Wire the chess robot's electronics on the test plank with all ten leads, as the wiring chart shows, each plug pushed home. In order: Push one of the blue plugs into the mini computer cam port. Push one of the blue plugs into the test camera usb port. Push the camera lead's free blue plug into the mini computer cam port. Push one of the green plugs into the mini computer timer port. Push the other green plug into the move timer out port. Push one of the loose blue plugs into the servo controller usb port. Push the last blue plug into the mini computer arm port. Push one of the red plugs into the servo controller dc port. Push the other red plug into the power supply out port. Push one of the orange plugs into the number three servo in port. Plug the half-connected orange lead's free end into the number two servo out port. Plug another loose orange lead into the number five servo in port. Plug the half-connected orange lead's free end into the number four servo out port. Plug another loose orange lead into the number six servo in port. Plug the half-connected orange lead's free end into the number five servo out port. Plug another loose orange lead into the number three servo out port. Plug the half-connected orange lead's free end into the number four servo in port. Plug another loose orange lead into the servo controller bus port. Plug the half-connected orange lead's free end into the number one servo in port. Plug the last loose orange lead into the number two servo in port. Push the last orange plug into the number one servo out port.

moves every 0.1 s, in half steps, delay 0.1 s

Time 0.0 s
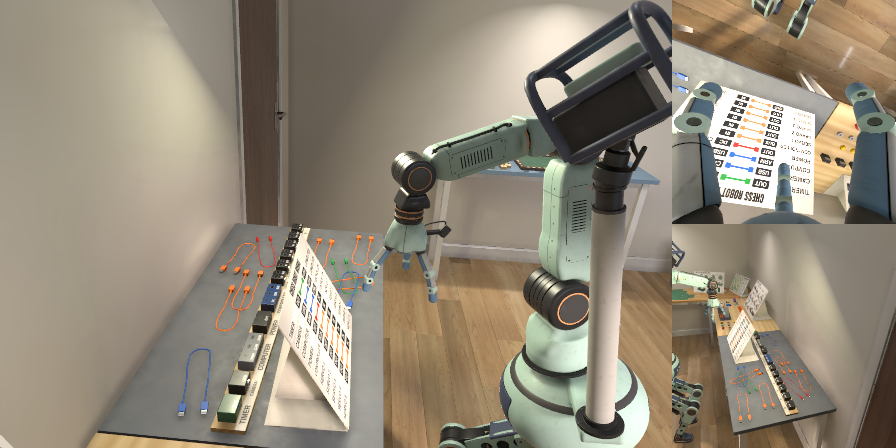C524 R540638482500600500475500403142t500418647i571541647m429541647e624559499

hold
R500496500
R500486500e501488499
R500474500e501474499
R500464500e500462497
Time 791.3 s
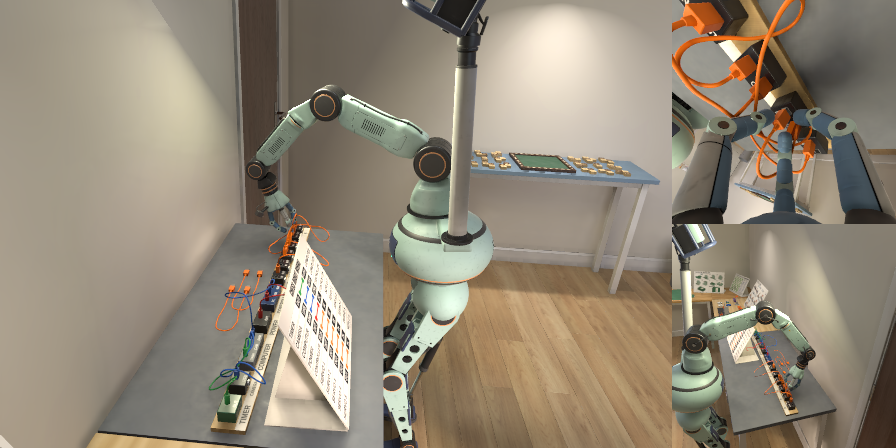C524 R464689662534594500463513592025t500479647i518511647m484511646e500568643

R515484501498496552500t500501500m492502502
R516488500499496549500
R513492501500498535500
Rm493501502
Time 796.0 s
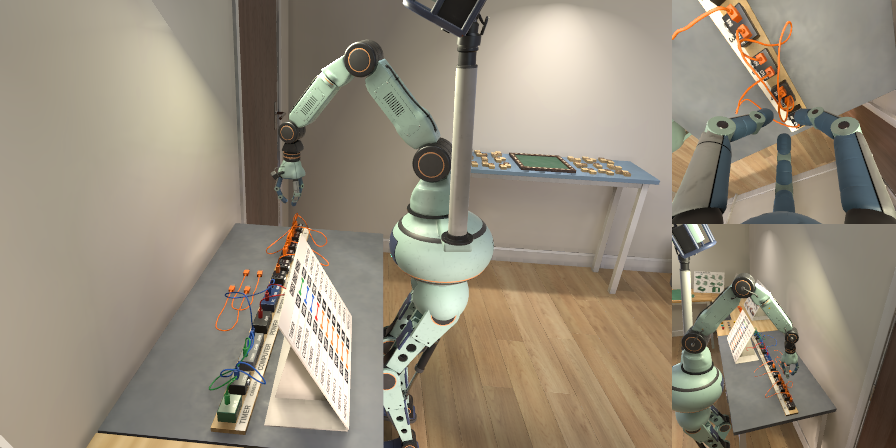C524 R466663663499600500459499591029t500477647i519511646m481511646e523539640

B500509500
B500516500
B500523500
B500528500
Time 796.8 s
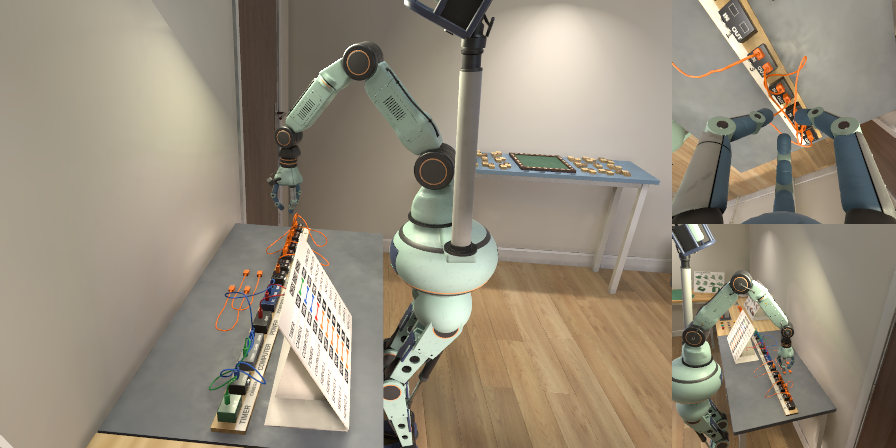C524 R464663642499600500459499591029t500477647i519511646m481511646e521539620

B500533501
B500530500
B500526500
B500520500
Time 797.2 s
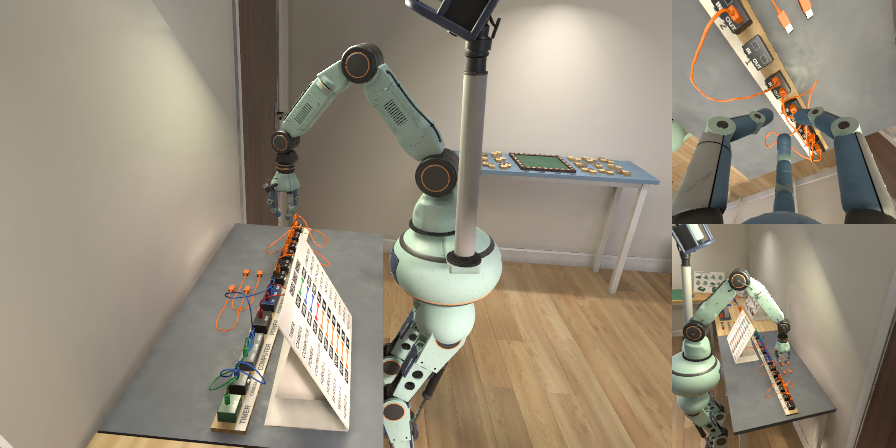C524 R463663629499600500459499591029t500477647i519511646m481511646e520539606

B500514500
B500508500
hold
hold
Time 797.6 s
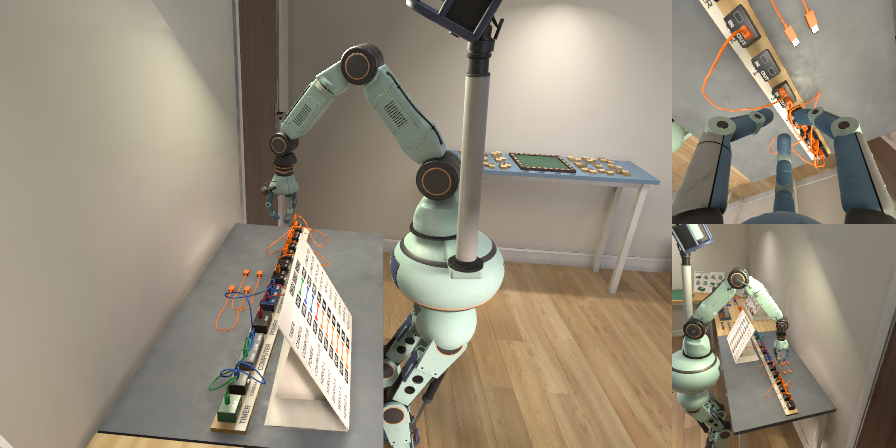C524 R463663625499600500459499591029t500477647i519511646m481511646e519539602

hold
hold
hold
R489512480494512512500
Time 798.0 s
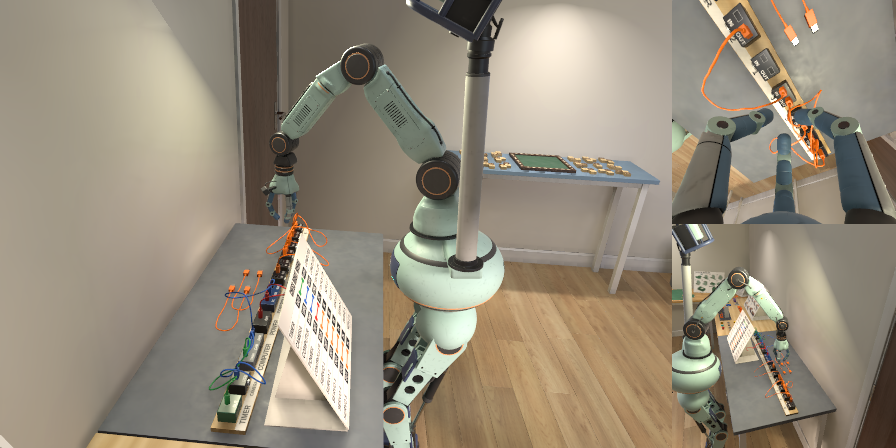C524 R463663625499600500459499591029t500477647i519511646m481511646e519539603

R476524460489524523500
R468530444487536532500
R464532434491548539500
R466534432503554538500
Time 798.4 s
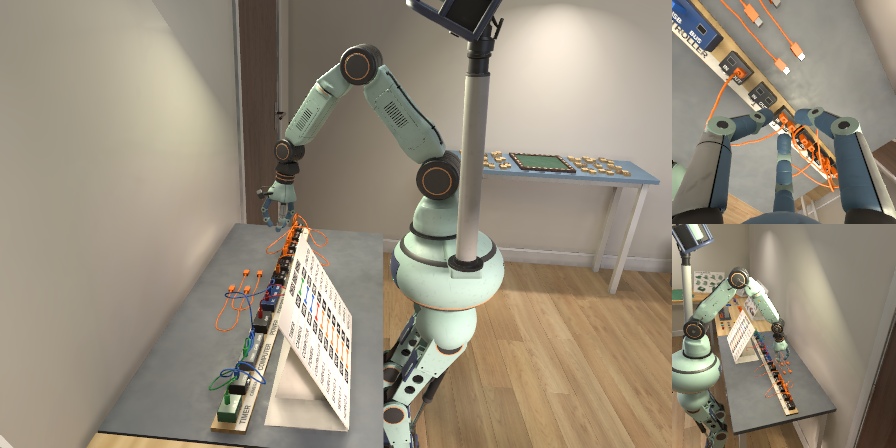C524 R455669614476597495483501599029t500477647i519512646m481511646e519539600

R466532434510554535500
R471524447514544525500
R481518461516532515500
R484514469516526508500
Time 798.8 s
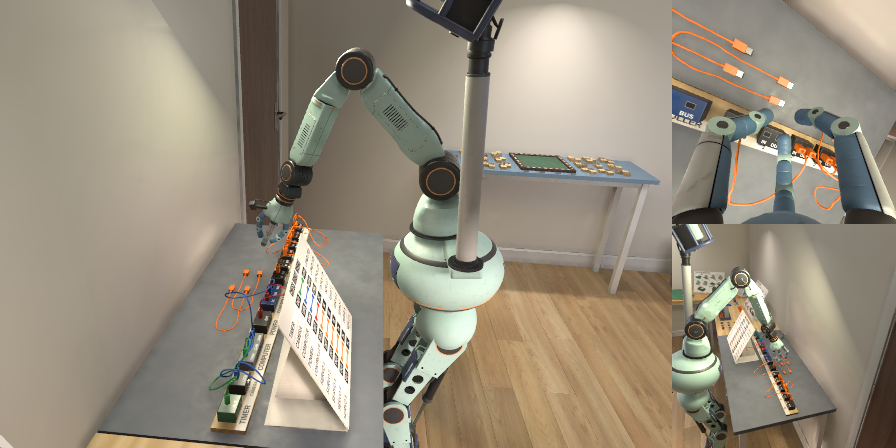C524 R449675603460590514516492598029t500477647i519512646m481511646e513541589

R482514469516524508500
R477518462521530511500
R470524450532542513500
R463530439538552514500
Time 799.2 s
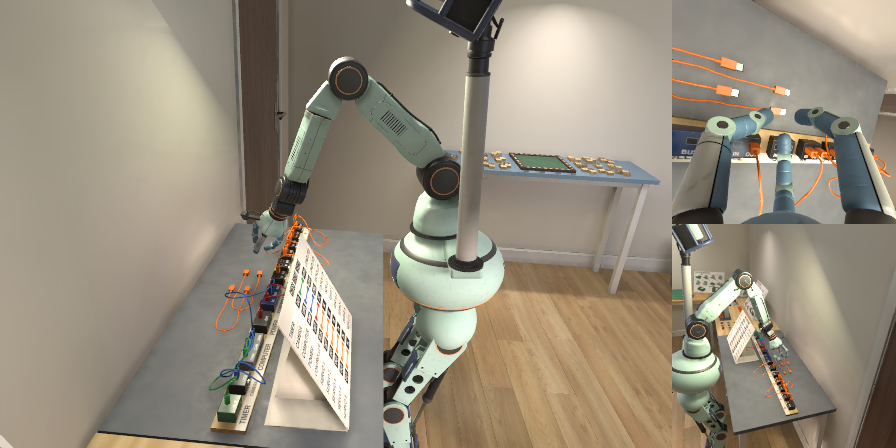C524 R444679595460583539541478589029t500477647i519512646m481511646e506549576

R465530436536558512500
R465530438527560510500
R466530442518558508500
R469532446510556508500
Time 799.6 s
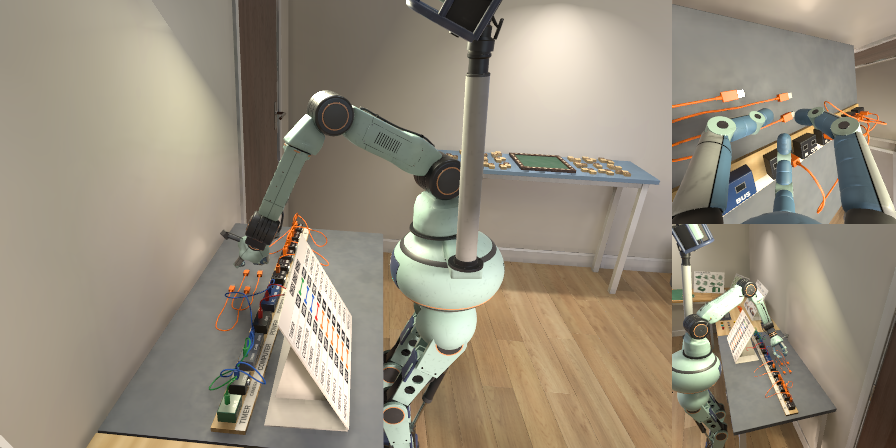C524 R436685583479570568575467557029t500477647i519512646m481511646e496570557

R470536450504552507500
R477542462499542504500
R487552480498526500500
R494542493500510500500
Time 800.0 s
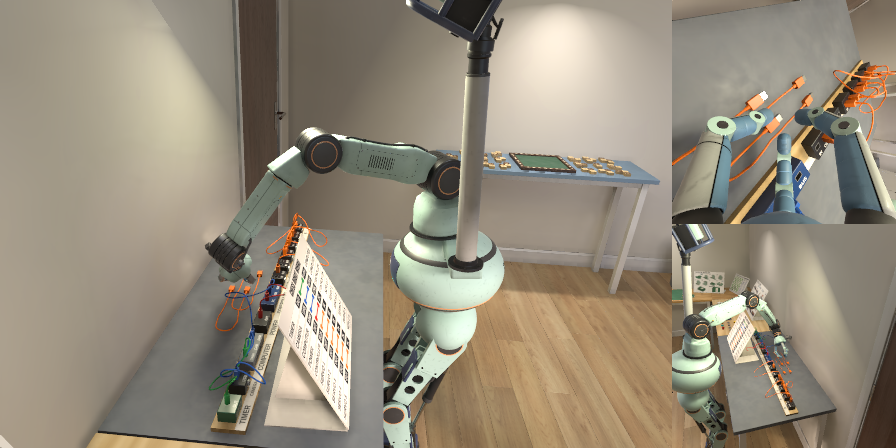C524 R432694575499569572590469531029t500477647i519512646m481511646e491590552

R498522499500502500500
hold
hold
hold
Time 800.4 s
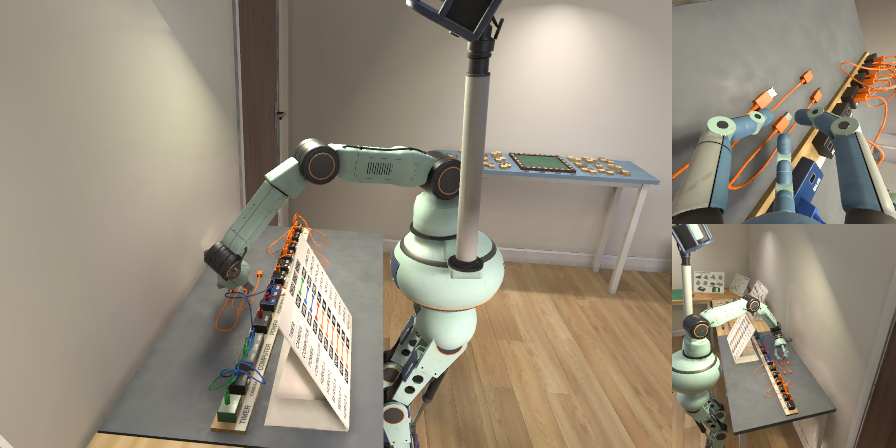C524 R432697575500569572590469530029t500477647i519512646m481511646e490593552

hold
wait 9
R515508511
R529516518
R524520515
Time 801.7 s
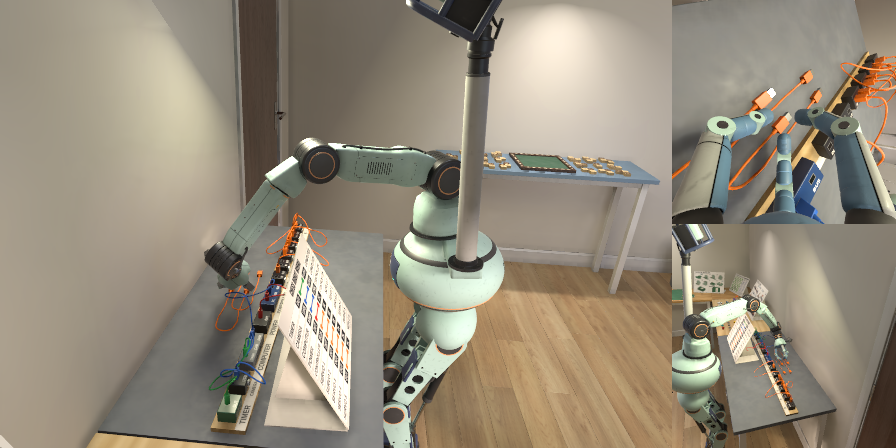C524 R434698576500569572590469530029t500477647i519512646m481511646e490592553

R512524507
R503524503
R500520502
R500512500
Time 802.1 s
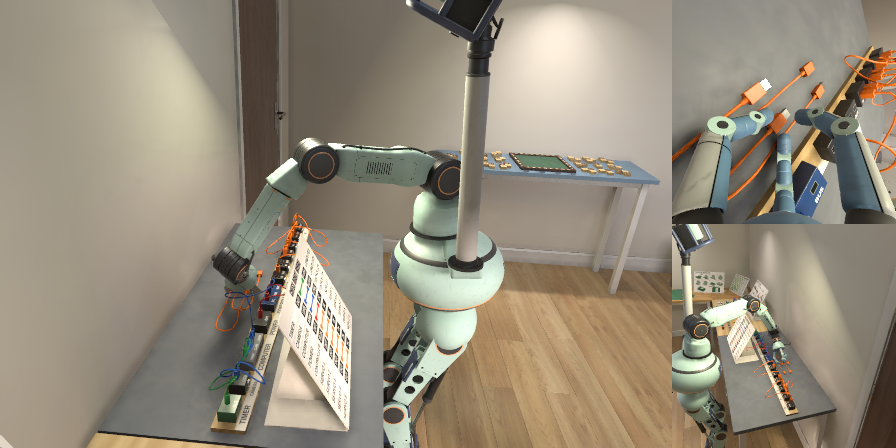C524 R436703578500569572590468530029t500477647i519512646m481511646e490595553

hold
hold
Rm499499501
hold
R500504502
R500506502m498499500
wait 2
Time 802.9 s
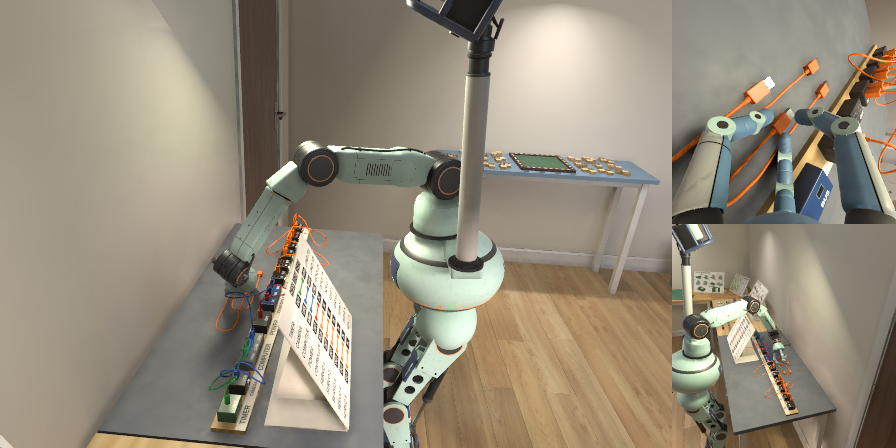C524 R436704578500569572590469530028t500478647i519512646m482512646e490595553

Rt500506500i497498501m503497501
hold
Rt500506500i496497500m503497500
Rt500506500i495497500m504496500
R498502500t500501500i495497500m500498500
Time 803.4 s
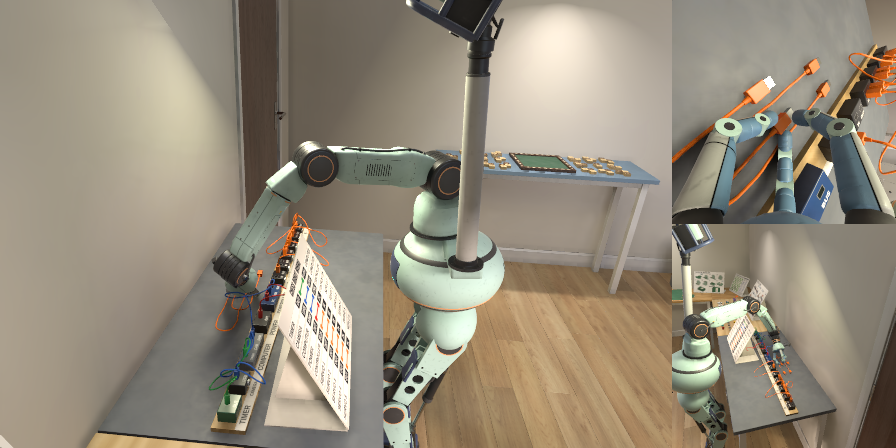C524 R437704578500569572590468530018t500484647i515509647m486510647e490596553

Ri495497500
Ri495497499
Ri495497499
Ri495497500
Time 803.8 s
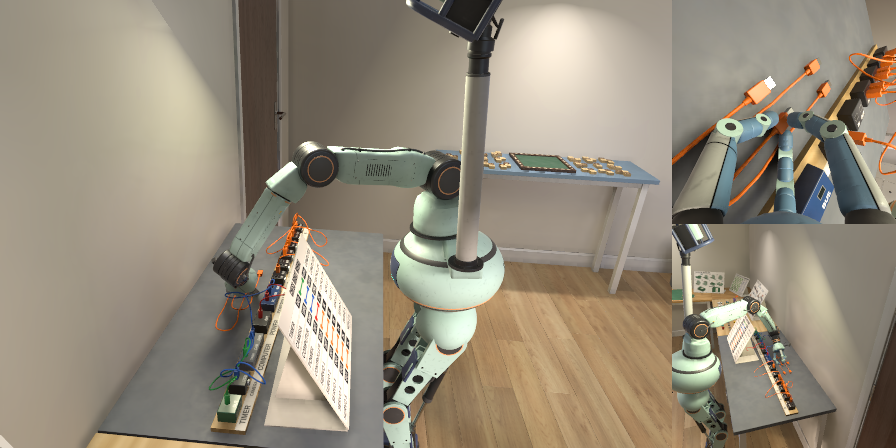C524 R436704578500569572590468530014t500484647i510506646m486511647e490596553

hold
Ri496498500
Ri495497500
Ri495497500
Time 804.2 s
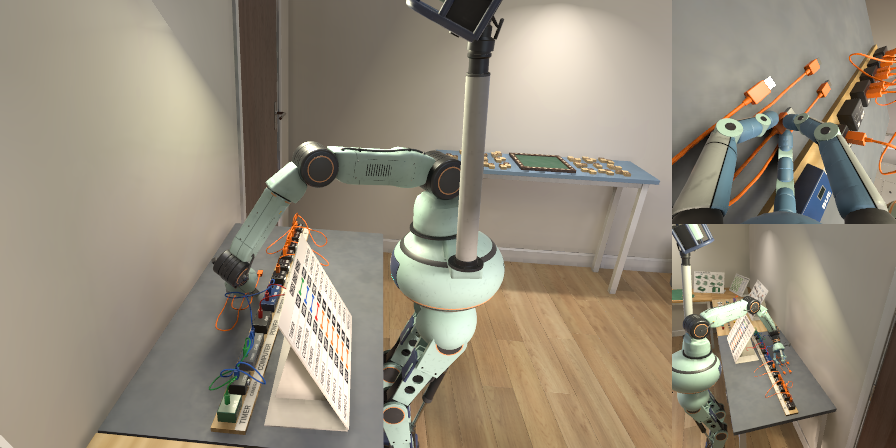C524 R436704578500569572590468530010t500484647i505503647m486511647e490596553

Ri495497500
Rt500505498i496497497m504495498
Rt500508497i492495494m508493496
hold
Rt500508497i491495494m509493496
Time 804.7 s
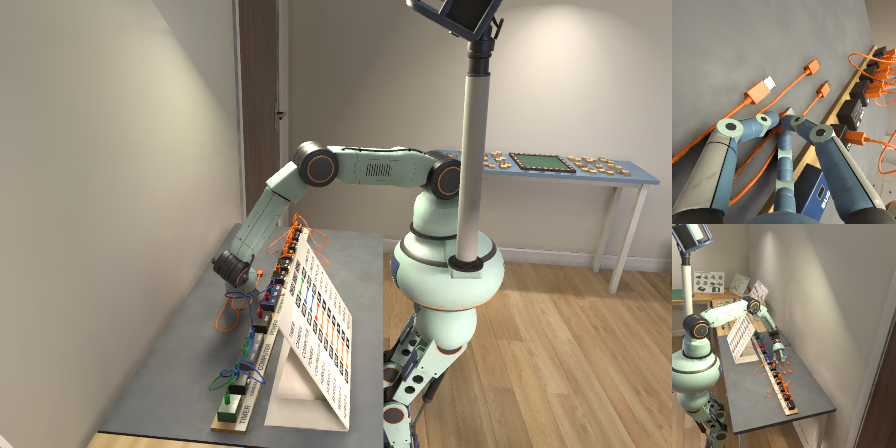C524 R436704578500569572590468530008t500485647i504502647m487510647e490596553

R500504500i490494494m510493495
Rt500509496i490494493m510492494
Rm510492494
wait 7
R500478500498496500500
R502454501497490503500
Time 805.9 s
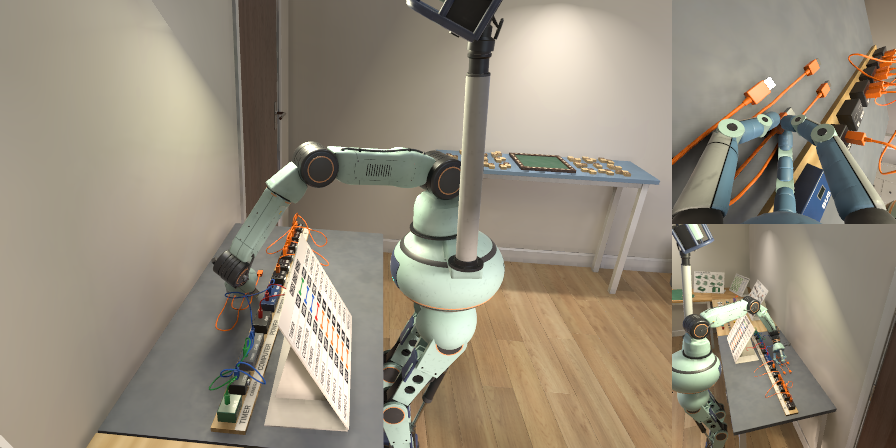C524 R436704578500569572590468530006t500486647i503502646m487510647e490594553

R504450501491472506500t500508496i494496496m508493495
R511464502483456506500t500506497i495497497m507494496
R515472501474450504500t500507497
R516476500466450504500i494497496m509493495
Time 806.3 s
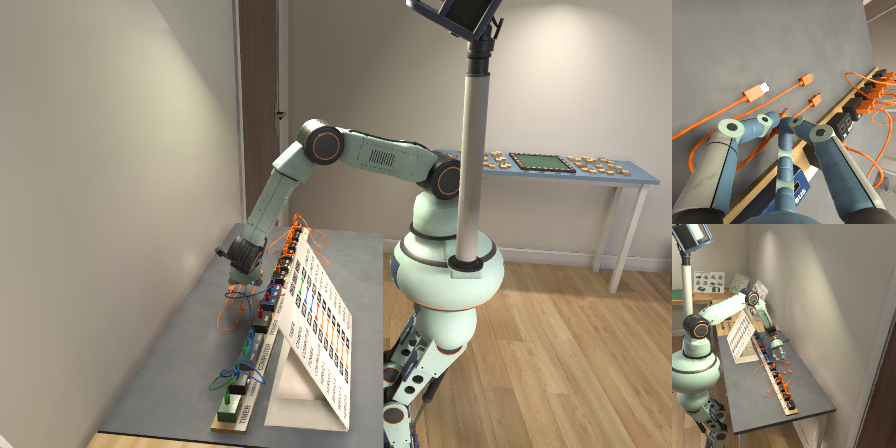C524 R437695578480575563581476554005t500486647i501500645m487510647e495573556

R516478500459452501500t500509496i493496496m510492495
R518480500454456496500m510492494
R518482500449460493500
R517484502449466492500
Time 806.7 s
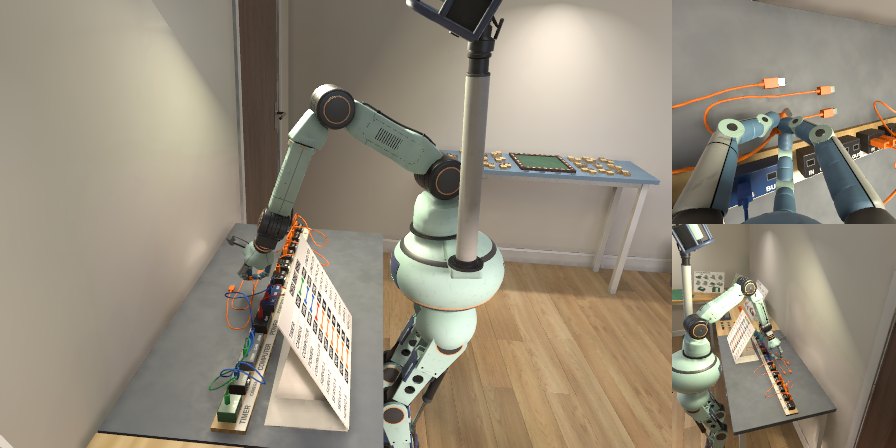C524 R441690576463589527556498583005t500486647i500500645m487510647e502556570

R513488503463474492500
R504492501476484495500
R500496498483488496500t500508496i495497496m509493495
R500496502485490495500t500506497i496498497m508494496
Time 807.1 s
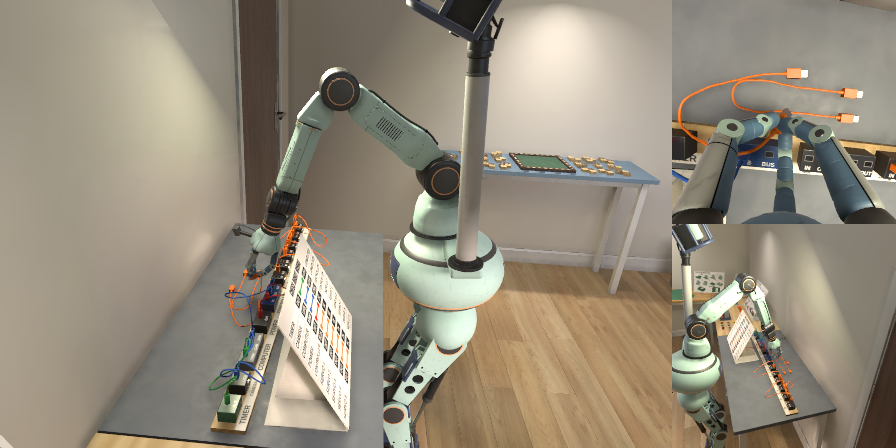C524 R443688576465594499541516590005t500486647i500500645m487510647e504552580

R505496503486490493500
R504496501486490493500
R504494501484486492500
R506490499476472485500
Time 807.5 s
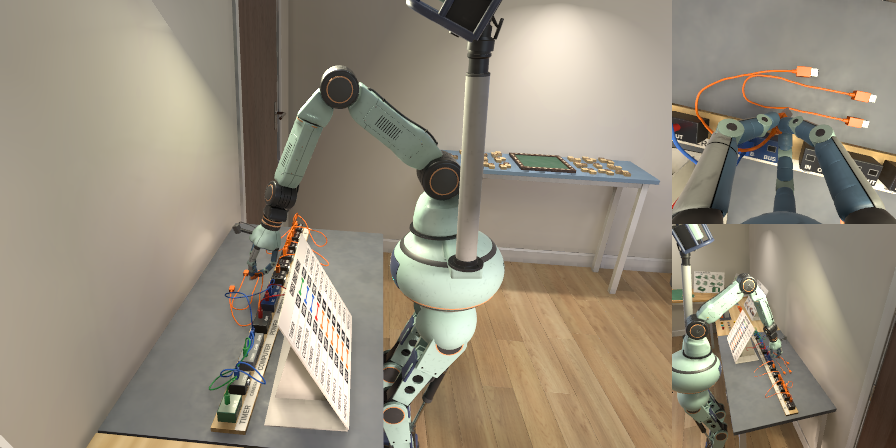C524 R444687575470594486534524591005t500485647i501500645m487510647e504552585

R508486498468460479500
R510484500471452472500t500508497i495497497m509493495
R510484500480448468500t500509496i494496496m510492494
R510486498492446467500i493496496m511492494
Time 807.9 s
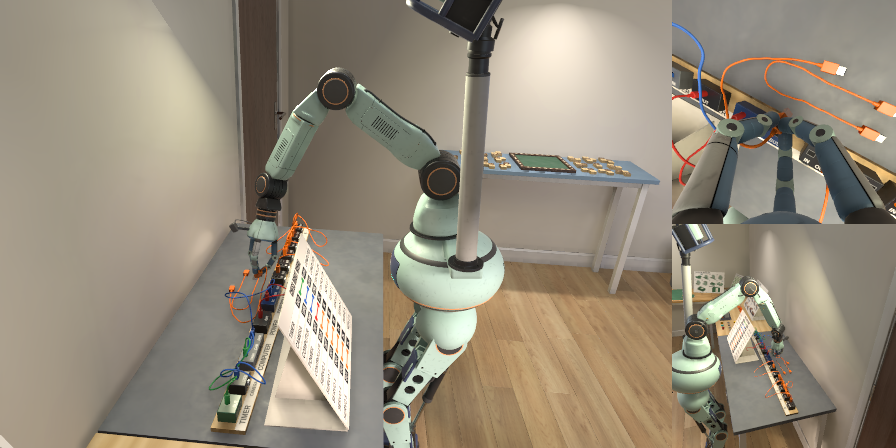C524 R447684575494592462511538592005t500486647i501500645m487510647e500557592

R511486493500446465500
R510486491508448465500
R511490493517450465500
R512500491522452464500
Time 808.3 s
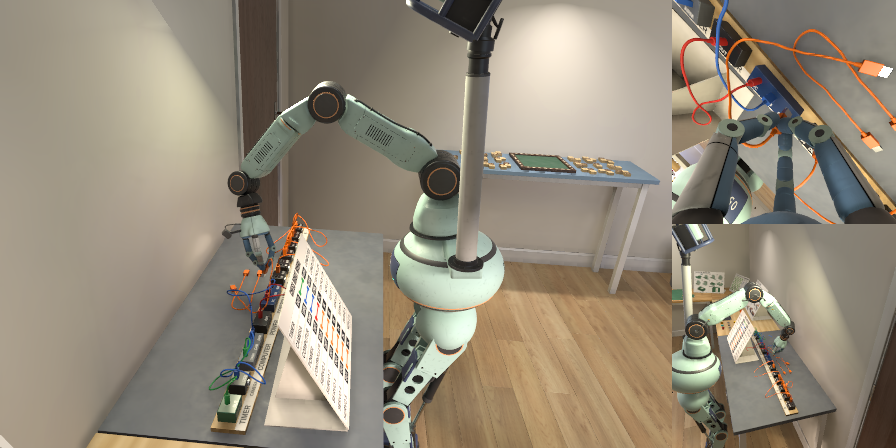C524 R451680574532590470484536592004t500486647i500500645m487510647e494567587

R512512489523456466500
R506534490517472476500
R503548493509488488500
R501534498t500508497i495497497m509493495
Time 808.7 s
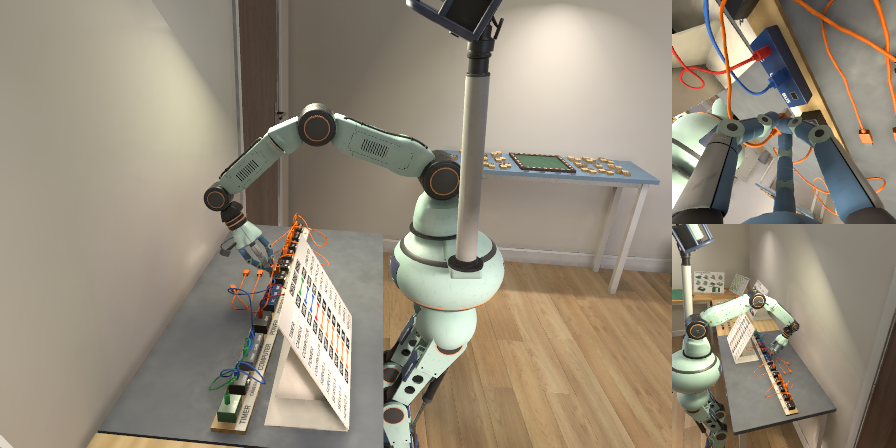C524 R454685573555583494468528590004t500486647i500500645m487510647e488582579

Rt500506497i497497498m508494496
hold
hold
Rt500507497
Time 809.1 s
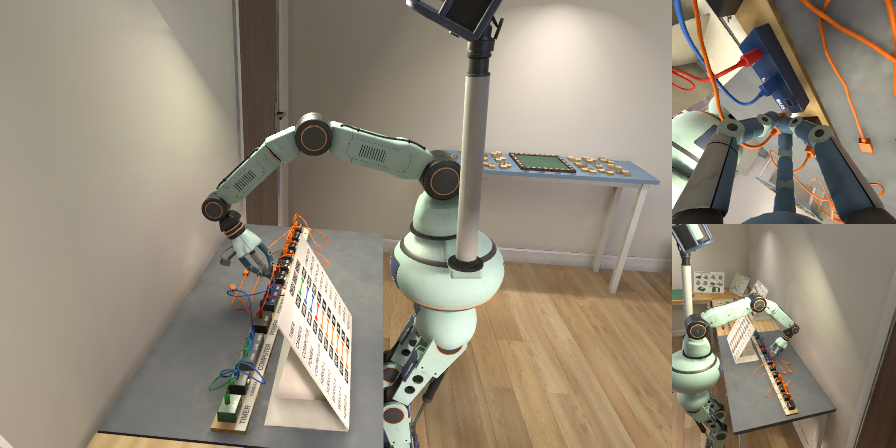C524 R454687573555583495467528590005t500485647i500500645m487510647e488583579

R500502500
R503508493500502500500
R504512489
R503510493500502502500
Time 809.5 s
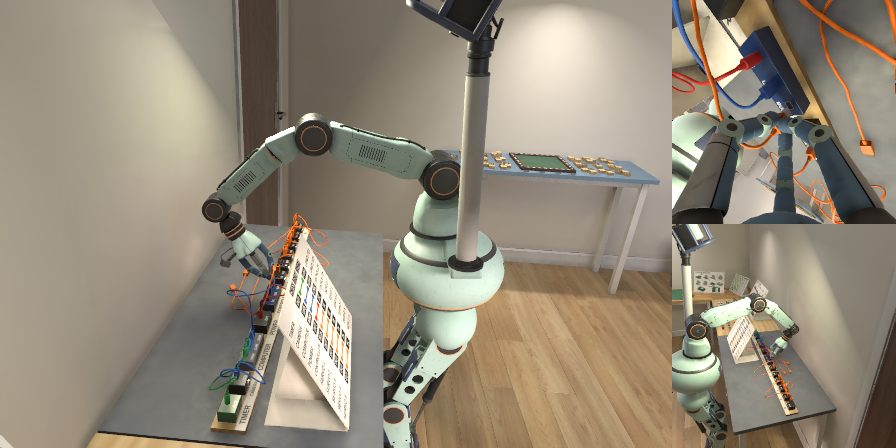C524 R454689572555583494468528591005t500485647i500500645m487510647e487583579

R500508498
R498506500
R500506500
R500504500
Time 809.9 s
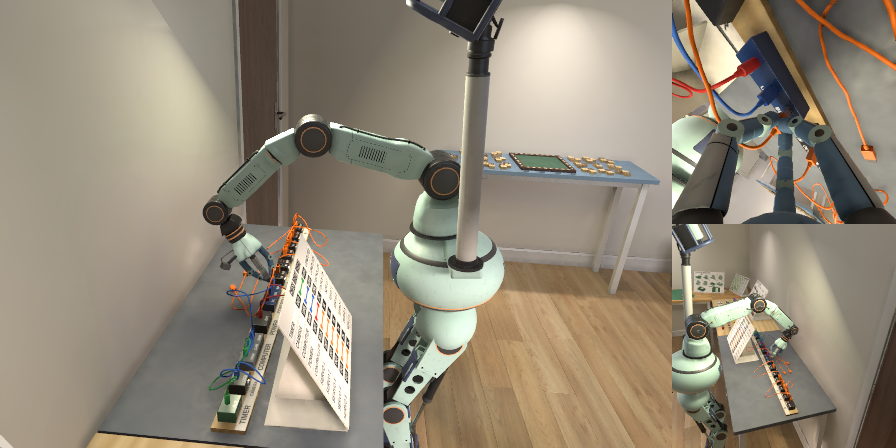C524 R454690572555584494468527591005t500485647i500500645m487510647e487584579

hold
R500502500
R500504500
hold
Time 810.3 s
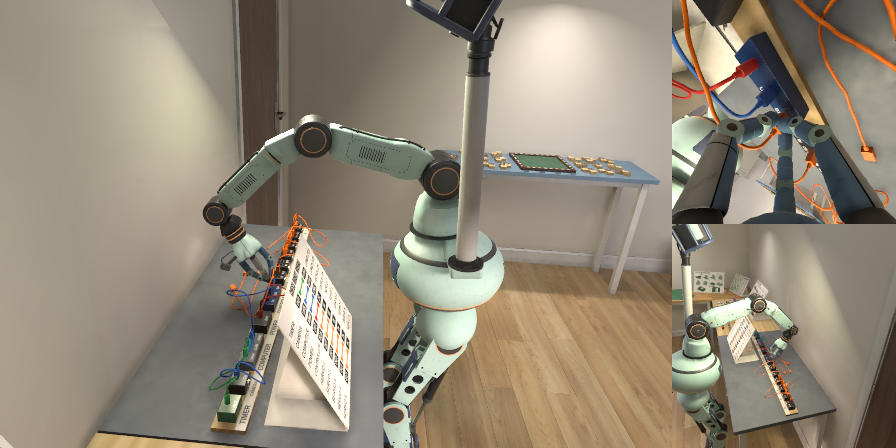C524 R454691572555584494468527591005t500485647i500500645m487510647e487584579

hold
Rt500508497i495497497m509492495
R502502500499500502500t500512494i491494493m514490491
R502504500t500516491i485491488m519487487
R502508501501500504500m520487487
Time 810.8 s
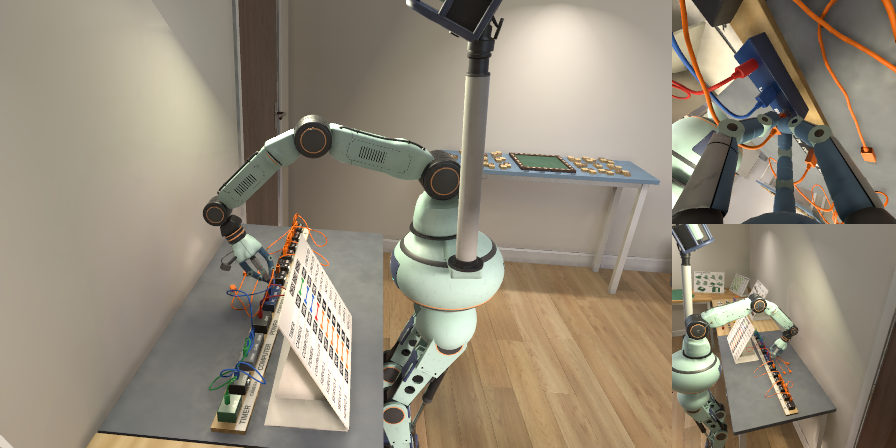C524 R454691571554584494468527591004t500486647i500500645m487509647e487584579

R502510500501500504500
R504510499
R502508500500500502500
hold
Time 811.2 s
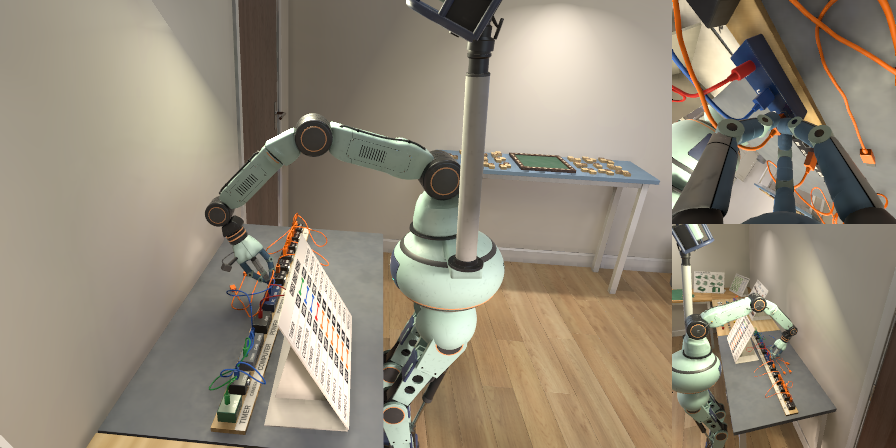C524 R454692572552585494468526591004t500486646i499500644m487509647e488583579

hold
Rt500512494i490494492m515490491
R504502499t500504499i496498498m505496498
R504496499499500504500t500499500i501501500m499500500
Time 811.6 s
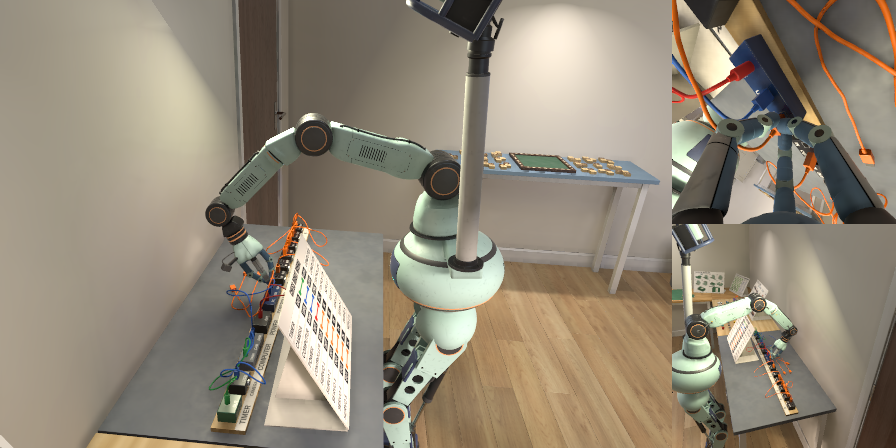C524 R454692572552585494467526591005t500486647i500500644m487509647e488583579

R504490499501500512500t500497500i503502500m497502500
R506482501504498524500t500495499i505502500m496502499
R508474500504498534500t500492499i517510501m493503499
R510476500504498544500t500494500i516509502m495501500
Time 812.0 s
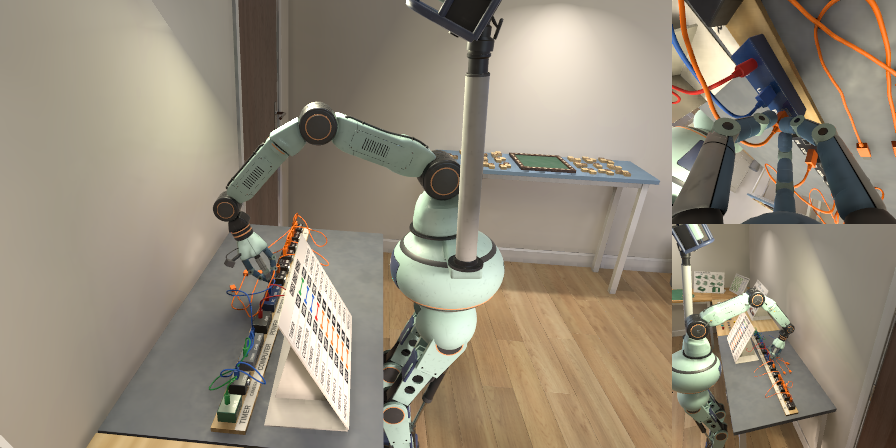C524 R455689572537593496463519591015t500480646i505503644m483511646e493570578

R512482499503498549500t500499500i512507502m499499500
R514488499503498549500
R512492499504498542500
R508494498502500526500
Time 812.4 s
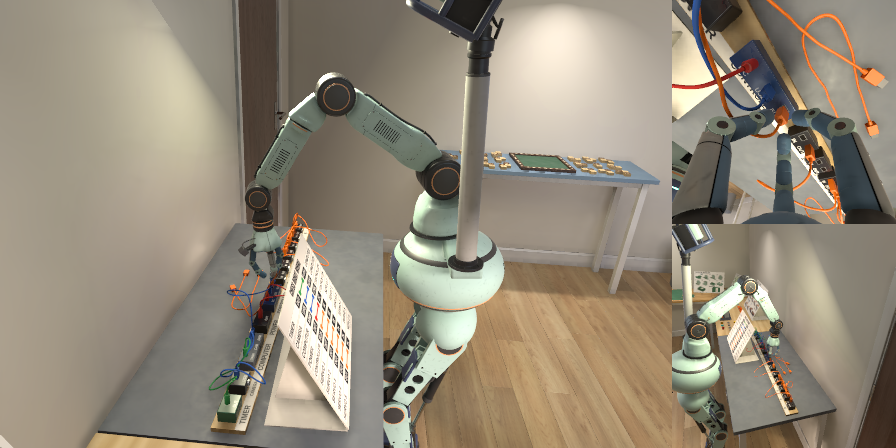C524 R457687572503600499458502591025t500479646i517510646m481511646e503553577

Ri501501500
hold
hold
hold
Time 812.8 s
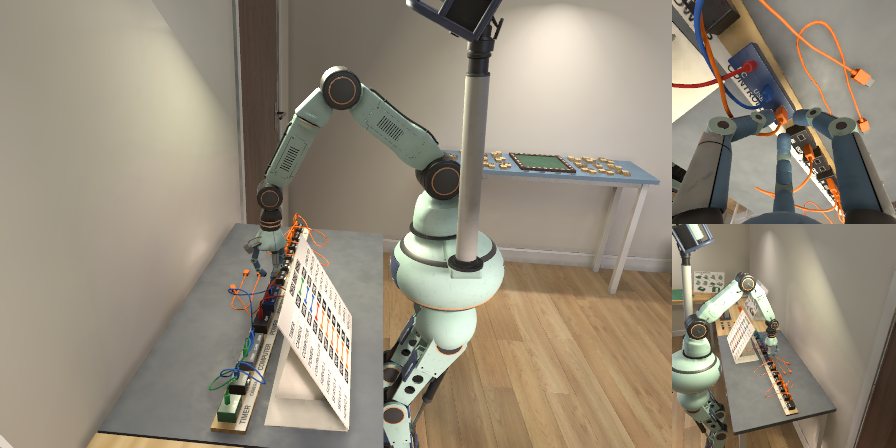C524 R457686571499600499459500591026t500479646i518510646m482511646e504551577

Rt500504500i497498500m504498500
Rm508495500
R502500501500498500500t500504500i496498500m504498500
R502502501t500504500i496498500m504498500
Rt500504500i496498500m503498500
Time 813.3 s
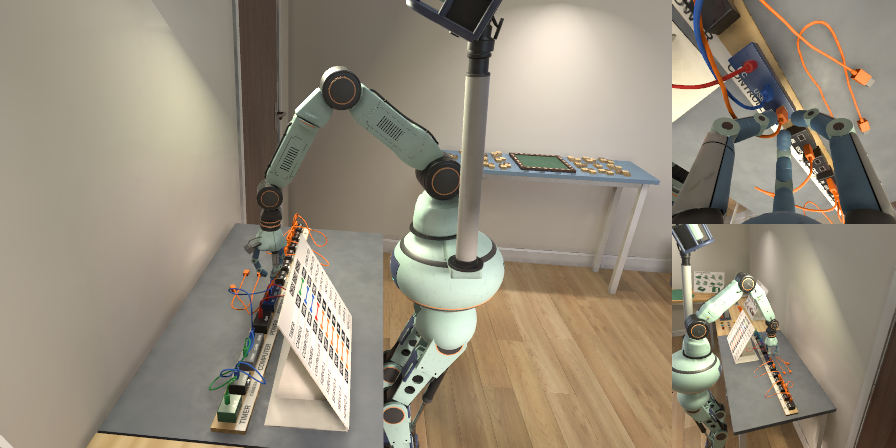C524 R457686572499600499458500591016t500483646i515509646m487507646e504551577

R500506500t500504500i496498500
R500508500t500502499i497498498m504498498
R500510500t500502500i498499500m501500500
R500510500t500503499i496497498m505498498
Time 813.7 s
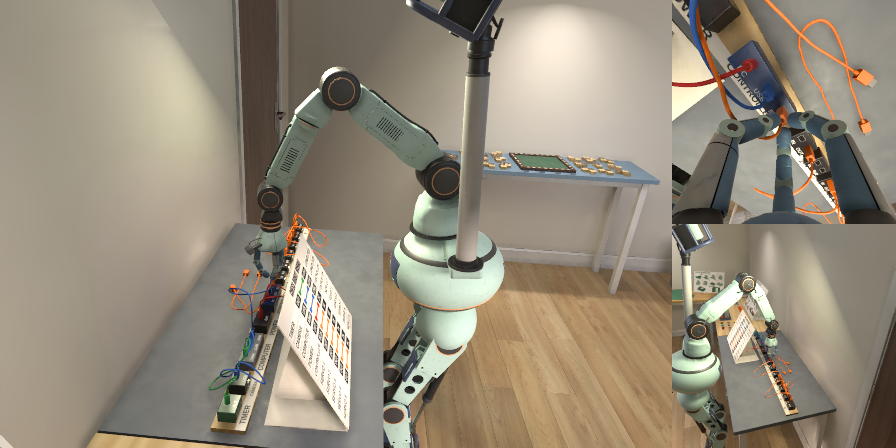C524 R457688572499600499458500591008t500487646i510506645m490506646e503552577

R500512500t500507497i492495496m509495496
R500516500t500510495i488493493m512493493
R500518498
R500518500
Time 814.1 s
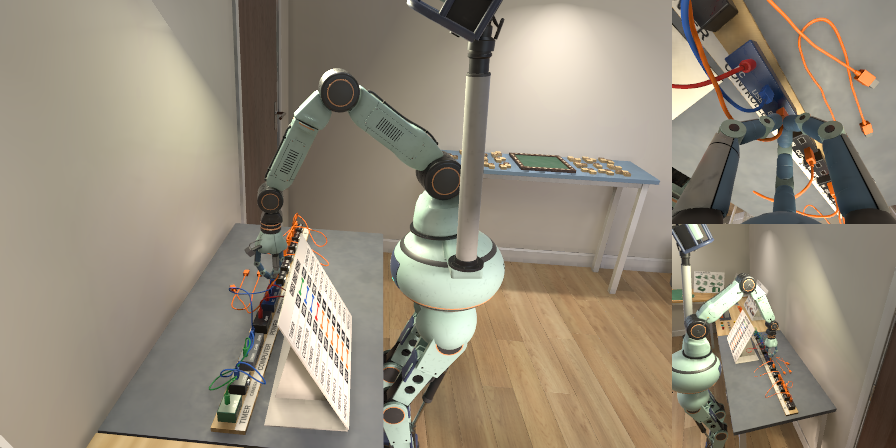C524 R457689572499600499458500591000t500489645i506503644m495505643e503553577

R500518502
R500514500
hold
hold
